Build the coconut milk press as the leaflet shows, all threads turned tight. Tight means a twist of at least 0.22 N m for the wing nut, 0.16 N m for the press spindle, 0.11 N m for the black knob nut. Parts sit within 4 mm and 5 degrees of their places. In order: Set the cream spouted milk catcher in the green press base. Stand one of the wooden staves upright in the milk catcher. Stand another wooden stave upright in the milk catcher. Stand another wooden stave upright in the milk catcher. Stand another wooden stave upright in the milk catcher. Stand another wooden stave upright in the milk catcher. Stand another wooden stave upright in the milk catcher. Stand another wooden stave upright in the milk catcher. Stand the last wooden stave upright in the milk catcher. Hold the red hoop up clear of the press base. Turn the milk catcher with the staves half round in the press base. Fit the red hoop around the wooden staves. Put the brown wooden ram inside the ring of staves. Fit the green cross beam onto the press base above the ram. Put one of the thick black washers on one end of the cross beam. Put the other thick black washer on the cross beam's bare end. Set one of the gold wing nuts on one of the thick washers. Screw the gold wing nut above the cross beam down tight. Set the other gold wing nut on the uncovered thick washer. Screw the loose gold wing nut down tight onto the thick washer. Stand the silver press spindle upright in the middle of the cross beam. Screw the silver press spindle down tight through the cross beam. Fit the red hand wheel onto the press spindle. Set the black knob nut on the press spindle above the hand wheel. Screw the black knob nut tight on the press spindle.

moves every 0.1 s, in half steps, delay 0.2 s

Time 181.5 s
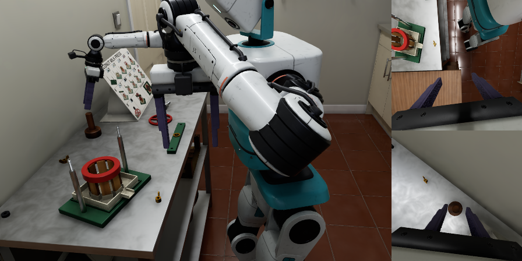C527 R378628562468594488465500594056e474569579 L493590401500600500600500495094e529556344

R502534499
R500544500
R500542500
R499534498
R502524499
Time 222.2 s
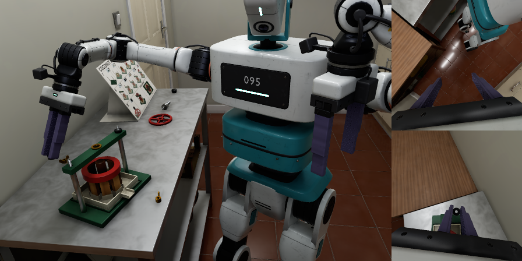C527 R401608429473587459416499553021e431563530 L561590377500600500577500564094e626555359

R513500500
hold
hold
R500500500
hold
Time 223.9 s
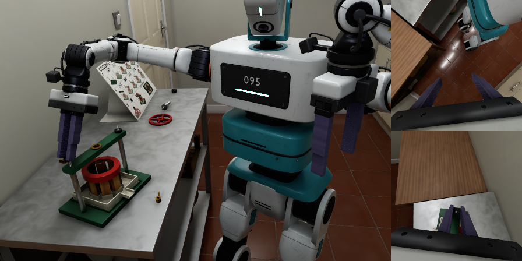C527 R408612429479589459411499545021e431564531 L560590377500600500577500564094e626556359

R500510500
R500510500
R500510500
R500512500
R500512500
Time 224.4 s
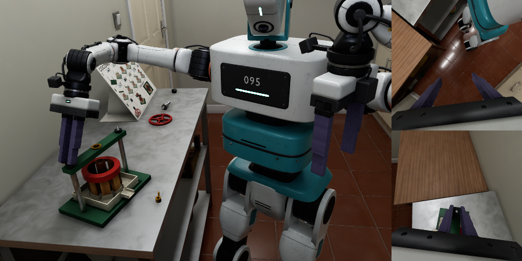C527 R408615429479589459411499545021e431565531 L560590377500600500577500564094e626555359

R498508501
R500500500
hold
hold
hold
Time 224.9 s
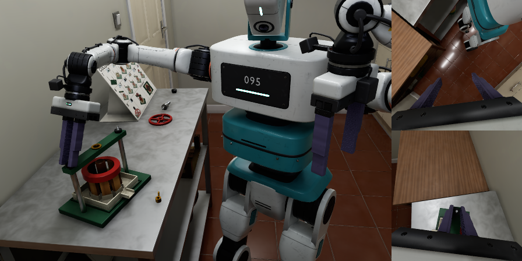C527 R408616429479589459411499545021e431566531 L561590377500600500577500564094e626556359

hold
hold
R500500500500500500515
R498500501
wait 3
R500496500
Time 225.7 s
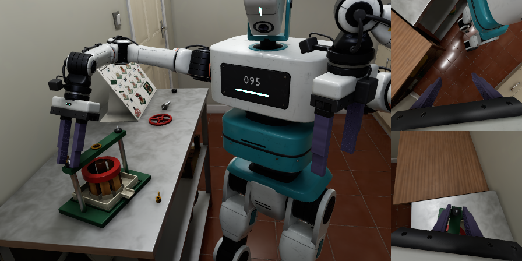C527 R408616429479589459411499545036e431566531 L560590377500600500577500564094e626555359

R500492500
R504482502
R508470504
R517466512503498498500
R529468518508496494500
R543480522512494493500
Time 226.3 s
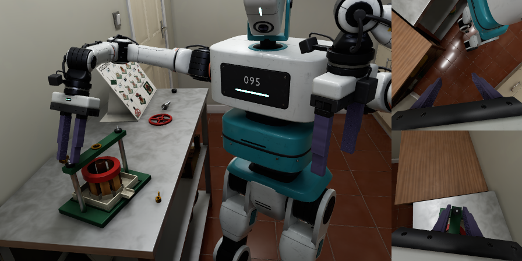C527 R409612430479589459411499545036e431565531 L560590377500600500577500564094e626555359

R557496526518490491500
R569518529523486490500
R579542532527482489503
R585566530527480489500e495494481
R584584525525478490500
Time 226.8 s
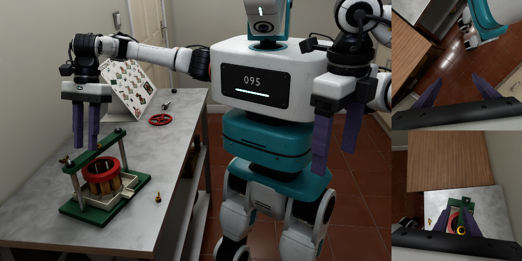C527 R424610437489595472407500536036e430562529 L561590377500600500577500564094e626555359

R583594518525476493500
R581598515522476495500
R576592511517480496500
R570582508510484497500
R559568507506486498500e494510461
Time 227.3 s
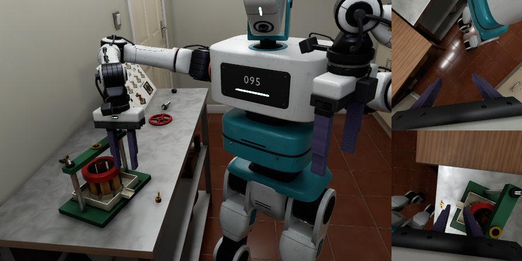C527 R447635443499600494401500515039e427565518 L560590377500600500577500564094e626555359

R547554504504490499500
R534540501503494500500
R526528500502496499500
R513516500500496500500
hold
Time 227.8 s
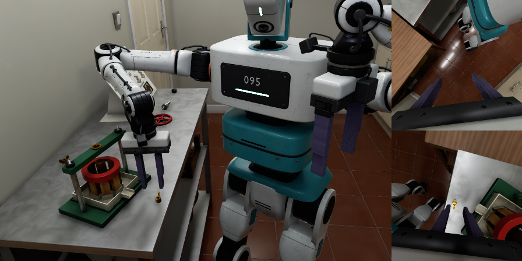C527 R461650444500600500400500505039e426568509 L561590377500600500577500564094e626555359

R500500500
hold
hold
R500504500
R500512500
R500524500502502499500
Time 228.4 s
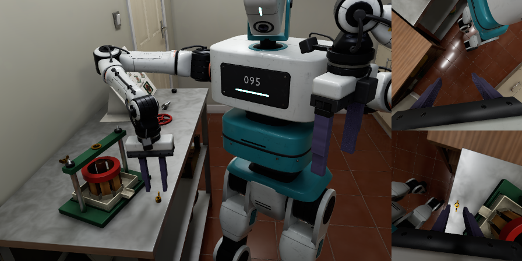C527 R462652444500600500400500504039e426568508 L561590377500600500577500564094e626555359

R499534498
R499534498
R500530500
R500522500
R500514500
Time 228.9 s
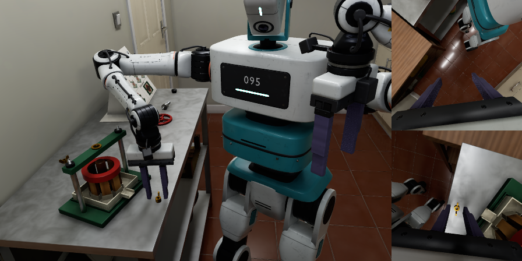C527 R462660444500600501400500505039e426572506 L560590377500600500577500564094e626555359

R500506500
R500502500
hold
R500500500500500500469
hold
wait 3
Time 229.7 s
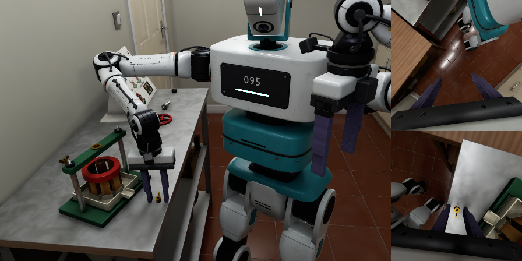C527 R462662444500600500400500505039e426573506 L561590377500600500577500564094e626555359

hold
hold
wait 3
R500494500
R499484498
R499468498
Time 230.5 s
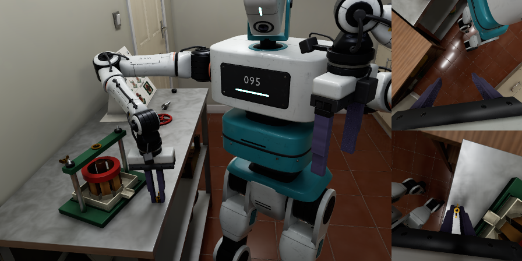C527 R462662444500600500400500505016e426573506 L560590377500600500577500564094e626555359

R497454500500502500500
R489438499500504500500e504470512
R478424495500508500500e505462516
R464414490500514500500
R452406485498518501500
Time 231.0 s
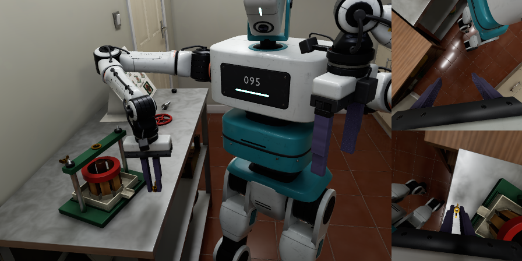C527 R460649444500600500400500507016e426568509 L560590377500600500577500564094e626556359

R439406477498524501500
R426410472500534503500
R417416466500540503500
R412424463498546501500e507466479
R406434462500550500500
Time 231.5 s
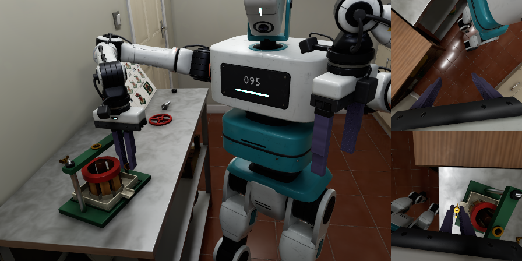C527 R444624438499600499405500532016e428560512 L560590377500600500577500564094e626556359

R403446468500550500500
R408462474500548500500
R417474479501544502500
R429488488501536502500
R441498493501526502500
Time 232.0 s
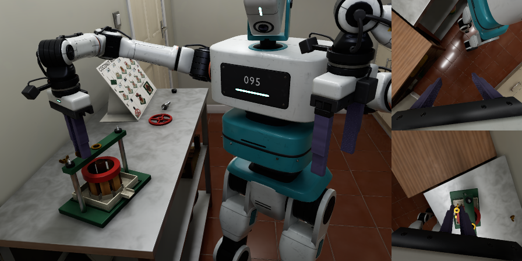C527 R418608429501600499429501571016e429553504 L560590377500600500577500564094e626555359

R456506499501518502500
R471508502501512502500
R486506501
R496502501
hold
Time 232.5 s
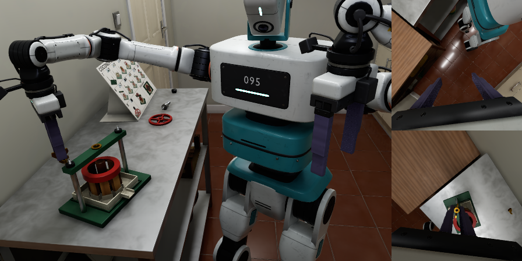C527 R406608428500600501445500583016e429554498 L560590377500600500577500564094e626555359

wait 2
R504502502
R507502505
R508502507
R508504507499500498500
R508504507
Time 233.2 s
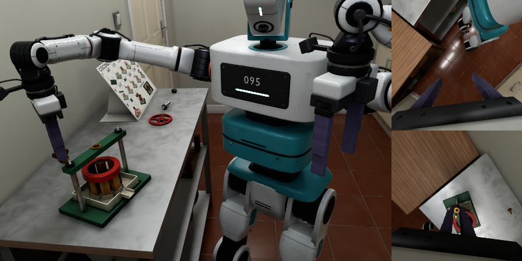C527 R407609429500600500445500583016e429554499 L560590377500600500577500564094e626555359

R508504507
R508506507e502496512
R507508505
R505508503
R502510503
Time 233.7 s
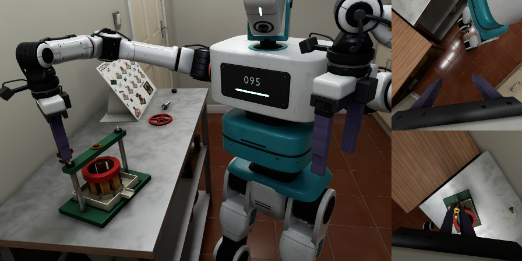C527 R409610431501600500445500583016e429554502 L561590377500600500577500564094e626556359

R500510500
R500510500
R500512500
R500512500
R500508500
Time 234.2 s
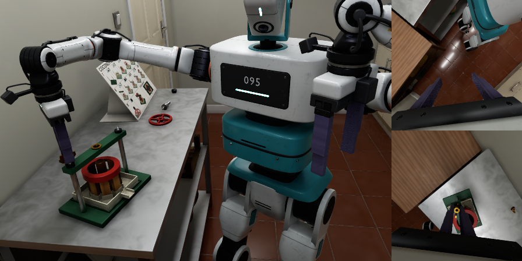C527 R409613431501600500445500583016e429555503 L560590377500600500577500564094e626556359

hold
hold
R500500500
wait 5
R500500500500546500500
R500500500500594500500
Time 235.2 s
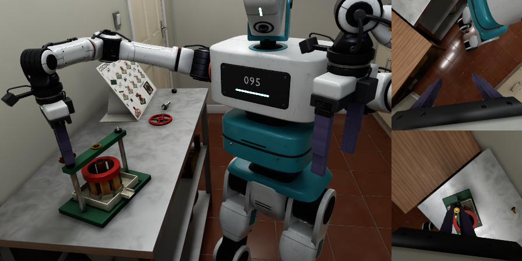C527 R409614431500600500445500583016e428555503 L561590377500600500577500564094e626556359

R500500500500608500500e502492503
R500500500500608500500
R500500500500608500500
R500500500500608500500e503490500
R500500500500606500500
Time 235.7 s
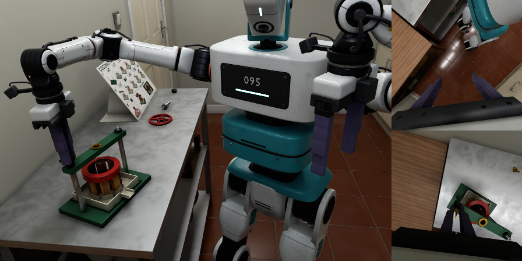C527 R409614431500600500528500596016e429554503 L561590377500600500577500564094e626556359

R500500500500600500526
R500500500500562500500
R500500500500522500500
hold
hold
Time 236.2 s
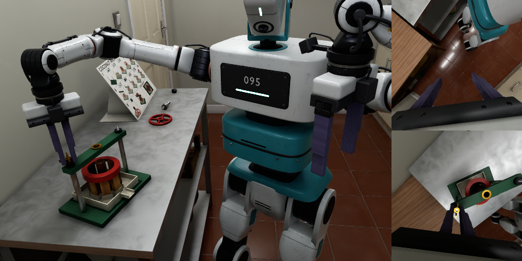C527 R409614431500600500588500548033e429553503 L560590377500600500577500564094e626556359

hold
R500500503500496500500
R500494513500484500500
R502490524500472500500
R498492540500468500500e501498537
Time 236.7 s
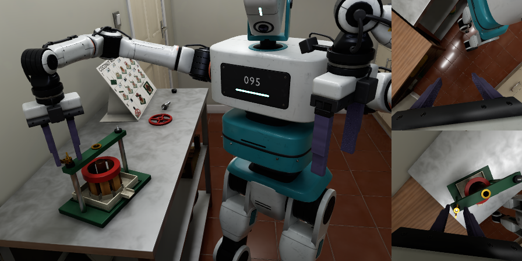C527 R409613432500600500585500552042e429553504 L560590377500600500577500564094e626556359

R499496550500466500500
R514500540500466500500
R533500519502466499500
R545500495502466499500
R544500475500466500500
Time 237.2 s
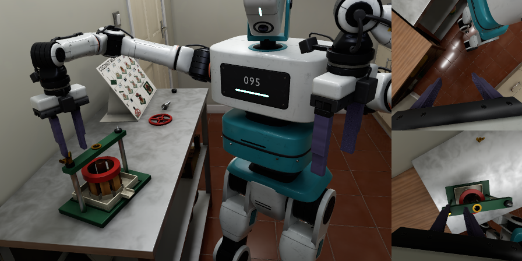C527 R411612441500600499567501574043e429554514 L560590377500600500577500564094e626556359

R530500461502466499500
R504500456502466499500
R473502466500466500500
R451502480497466500500
R439500500499466498500e500502490
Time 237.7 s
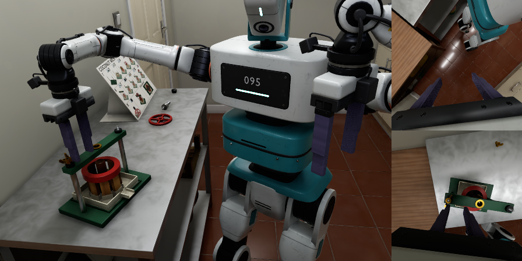C527 R417612434500600501540499592042e429553508 L561590377500600500577500564094e626556359

R437500520498468501500e498500501
R453502535500468503500
R478502543500466503500
R508500539501466502500
R533500532500466500500
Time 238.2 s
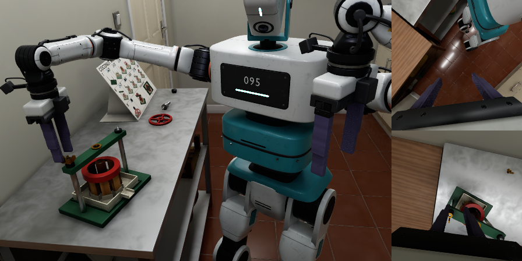C527 R403613438500600499504501600043e429555509 L560590377500600500577500564094e626556359

R547500514500466500500
R549500494502466499500
R533500471502466499500
R509500457500466500500
R480500452500466500500
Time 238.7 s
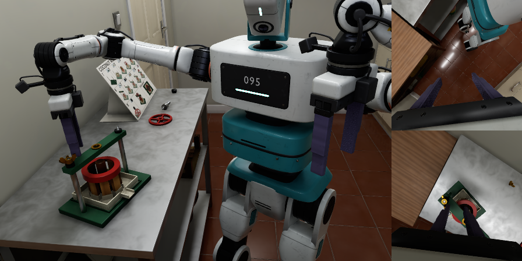C527 R412613441500600500475500597042e429556514 L561590377500600500577500564094e626556359

R455500456500468500500e500494446
R442500472499468498500e502494458
R438502490498466501500
R456502515498466501500
R476500534498468501500
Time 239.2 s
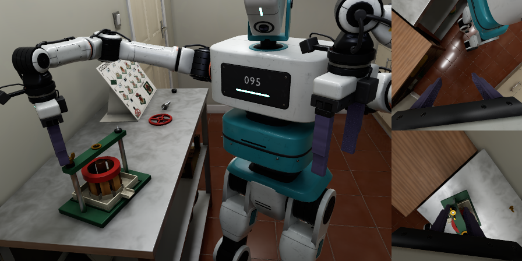C527 R403613431501600500446500584043e429555502 L561590377500600500577500564094e626555359

R501500546500468503500
R523500545501466502500
R539500530502466499500
R543500506500466500500
R534500475500466500500
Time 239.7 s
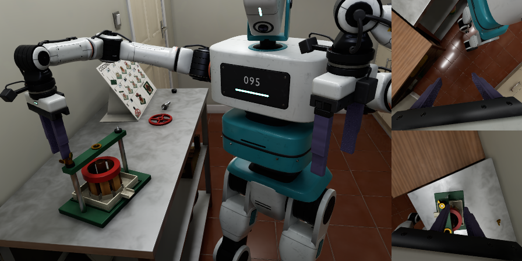C527 R403613441500600500420500560042e428557511 L560590377500600500577500564094e626556359

R519500454502466499500
R500500439502466499500e503488439
R480500437499466498500e505490432
R463500450497466500500
R456502476500466500500
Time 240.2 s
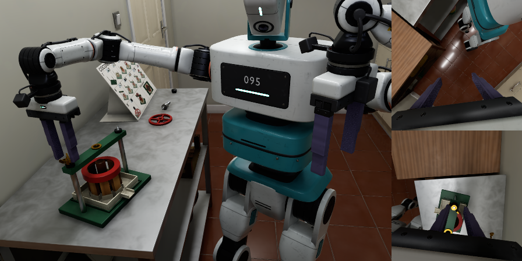C527 R406613429500600500405500530042e429556500 L561590377500600500577500564094e626556359

R459500507500466503500
R468500531500468503500
R487502548500468500500
R507502551500466500500
R524500537500466500500
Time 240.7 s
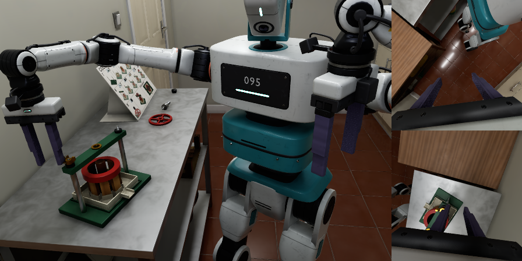C527 R398613431500600500400500498042e428557499 L561590377500600500577500564094e626556359

R539498510500466500500
R543500481501466502500e502492496
R542500456502466499500e505488471
R526500443502466499500
R510500438499468498500
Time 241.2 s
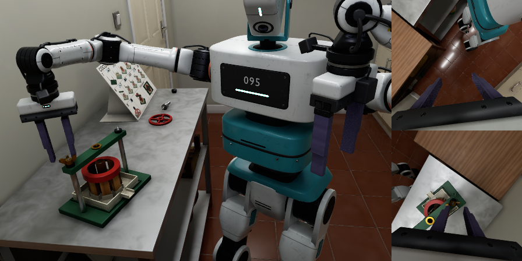C527 R405613433499600500405499469042e428558505 L560590377500600500577500564094e626556359

R502502460499482498500
hold
hold
hold
R512504518
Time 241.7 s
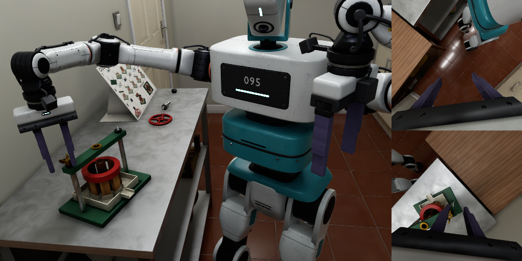C527 R408613424500600500412500452042e429557494 L561590377500600500577500564094e626556359

R521506537500500500487
R509506537
R493506526
R492504512
R495502504
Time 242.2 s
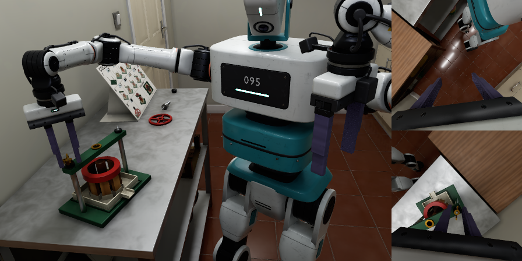C527 R410615430500600500412500453029e428558502 L561590377500600500577500564094e626556359

hold
R500500500500500500478
hold
hold
hold
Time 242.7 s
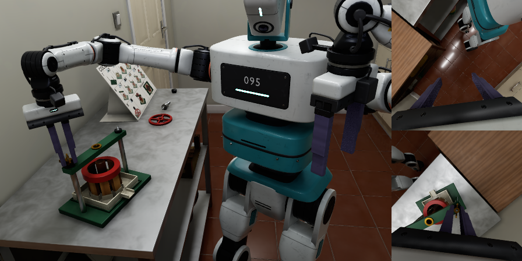C527 R409615431500600500412500453016e428558503 L560590377500600500577500564094e626556359

R500500500500506500500
R500500500500546500500
R500500500500588500500e502490503
R500500500500604500500
R500500500500608500500
R500500500500608500500e502492499
